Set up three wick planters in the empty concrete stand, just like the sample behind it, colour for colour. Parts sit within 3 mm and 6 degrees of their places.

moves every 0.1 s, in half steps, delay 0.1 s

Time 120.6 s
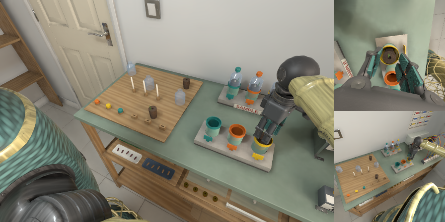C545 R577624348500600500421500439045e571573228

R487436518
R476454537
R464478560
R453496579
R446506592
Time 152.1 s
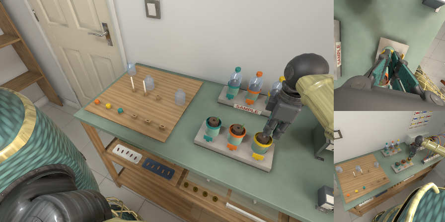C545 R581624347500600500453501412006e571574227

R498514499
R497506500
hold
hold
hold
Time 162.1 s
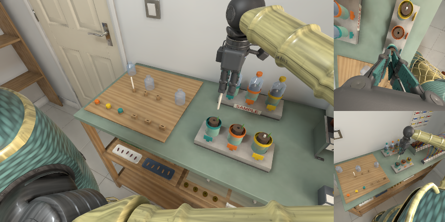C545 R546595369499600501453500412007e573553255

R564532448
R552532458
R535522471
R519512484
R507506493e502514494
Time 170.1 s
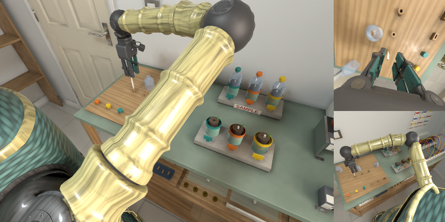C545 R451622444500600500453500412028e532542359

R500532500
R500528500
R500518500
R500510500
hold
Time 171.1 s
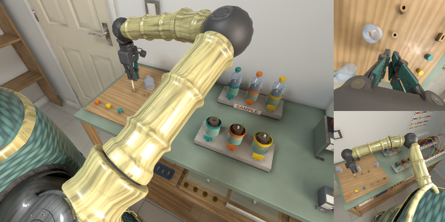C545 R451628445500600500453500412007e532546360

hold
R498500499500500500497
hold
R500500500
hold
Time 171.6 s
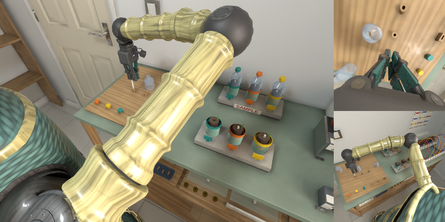C545 R451628444500600500453500412006e532546360

R500498500
R500490500
R500480500
R500468500
R501460498
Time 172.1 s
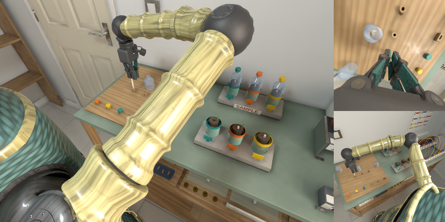C545 R451626445500600500453500412006e532545360

R507450493
R516446484
R536456467
R557470452
R573482439
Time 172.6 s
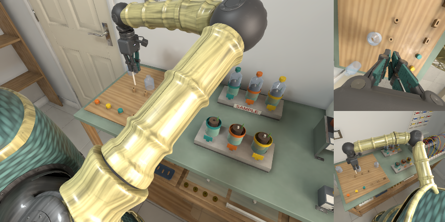C545 R457614439500600500453500412006e535539353

R583488432
R586490429
R586488429e565508409
R586488429
R586490429
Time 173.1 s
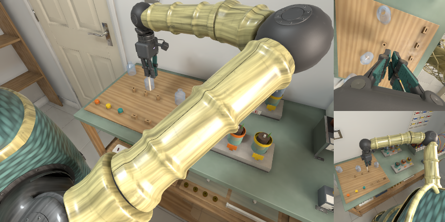C545 R479610421500600501453501412006e552538330

R584490427
R584488427
R587490427e542518397
R587490430e539526398
R587490430
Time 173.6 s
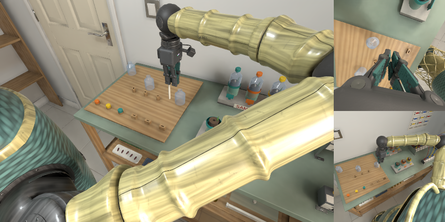C545 R501608401500600501453501412006e565542303

R586488429
R584488427
R584490427
R586490429
R583490432e512536405
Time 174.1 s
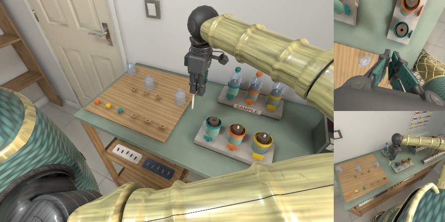C545 R524605382500600501453501412006e572548274

R573490439e507534421
R559492452e504528436
R542494466
R524496480
R510498493
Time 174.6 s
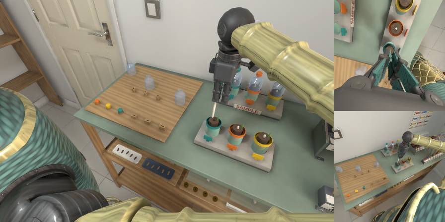C545 R540603369500600501453501412006e574557254

hold
hold
hold
hold
hold
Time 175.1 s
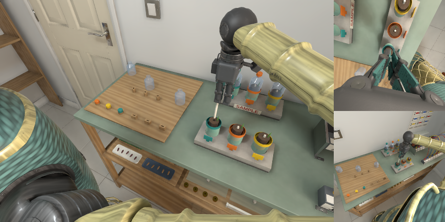C545 R541603368500600500453500412006e574557253

hold
R500508500
R500516500
R498518499
R497516500
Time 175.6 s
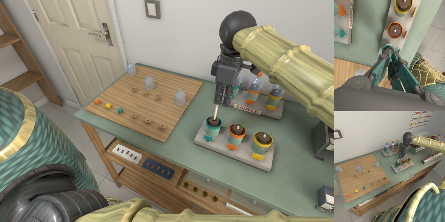C545 R541605368500600500453500412006e574558253

R499518502
R499524502
R500538500
R498550499
R500556500
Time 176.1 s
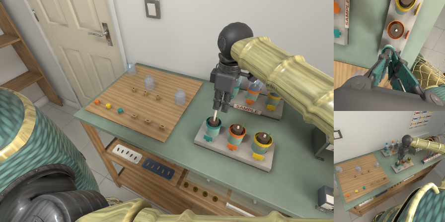C545 R541613368500600500453500412006e574560253

R499556502
R499550502
R497540500
R498526499
R498514499
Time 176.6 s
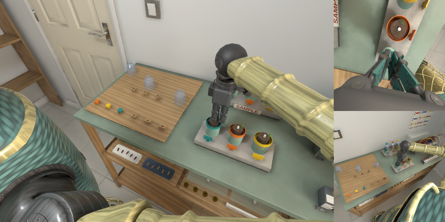C545 R541626368500600500453500412006e575564253

hold
R499500502
hold
hold
R500500500500500500508
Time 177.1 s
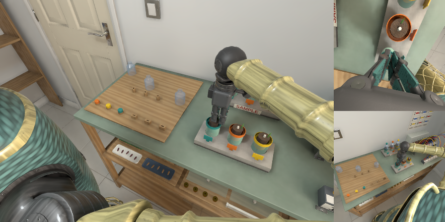C545 R541627368500600500453500412006e576564253

hold
hold
hold
R497498500
R497490500
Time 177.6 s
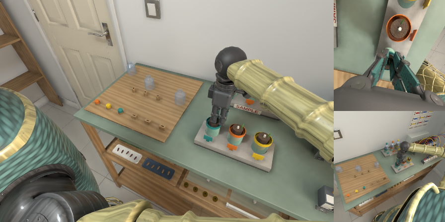C545 R541627368500600500453500412015e576564253

R499478502
R499460502e498494499
R498446503
R492444511
R483452524500500500504
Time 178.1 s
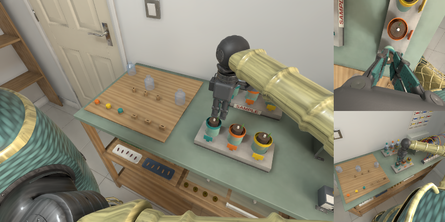C545 R541618368500600501453500412015e575563253

R471474543
R461498561500500500517
R454514575
R448520583500500500524e495484603
R445522586
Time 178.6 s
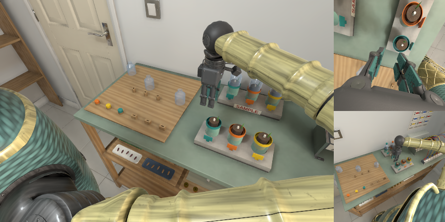C545 R532615383500600500453500412039e574555268

R445524586500500500518
R445522586
R444522588
R445526586
R449528582e477506594
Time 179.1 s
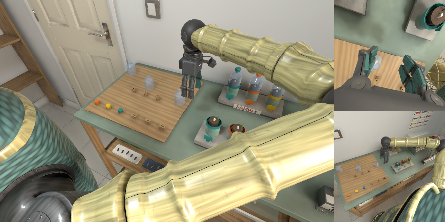C545 R519621404500600499453499412066e570551297

R458528569
R467526553
R477520535
R485512521
R495506511
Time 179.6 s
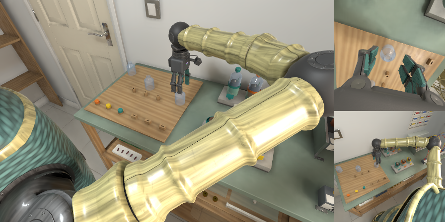C545 R508628421500600499453499412066e565552317

hold
hold
hold
hold
hold
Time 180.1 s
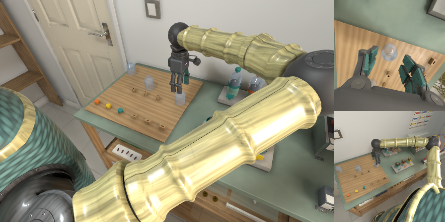C545 R508628422500600500453500412066e564553318

hold
R498508499
R498516499
R498532499
R500544500
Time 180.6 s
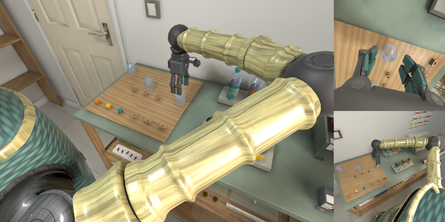C545 R508631422500600500453500412066e565553318

R500548500
R500540500
R498528499
R498518499
R500508500
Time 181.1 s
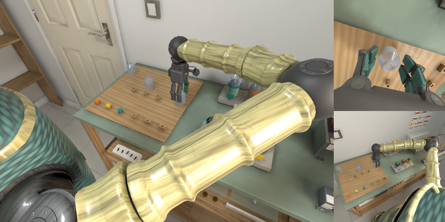C545 R508641422500600500453500412066e565558320

hold
R500500500500500500480
hold
hold
hold
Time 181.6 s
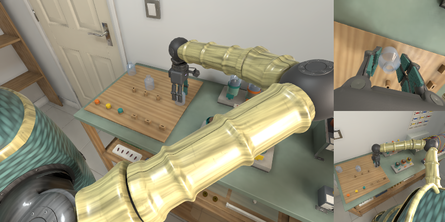C545 R508642422500600500453500412050e565558320

hold
hold
R502492497
R508484489
R521472478e512496467
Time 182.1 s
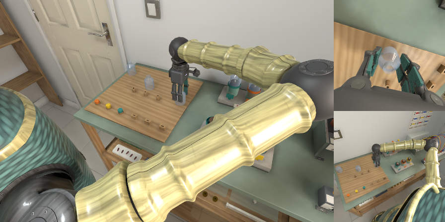C545 R508641421500600500453500412050e566558319

R533464464
R548460451
R559458439
R565458431
R566460429
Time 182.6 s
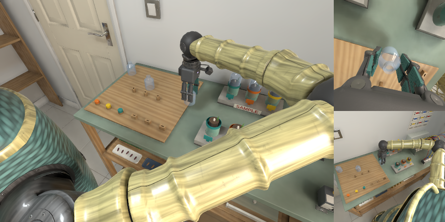C545 R520631409500600500453500412050e570556304

R566460429e519504405
R567460430e516508406
R567458430e512506408
R567458430e508508410
R567458430
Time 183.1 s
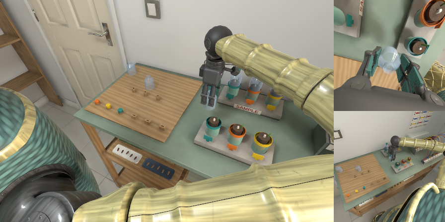C545 R538620389500600501453500412050e575557278

R567460430
R567458430
R567460430
R568466429
R570474427
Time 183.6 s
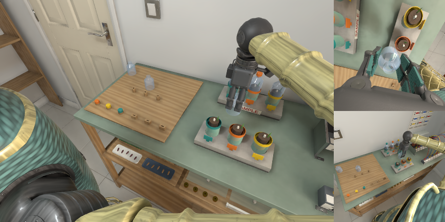C545 R556610370500600501453500412050e575560254

R570488427
R568502429
R560508437
R548510451e494534454
R532508466
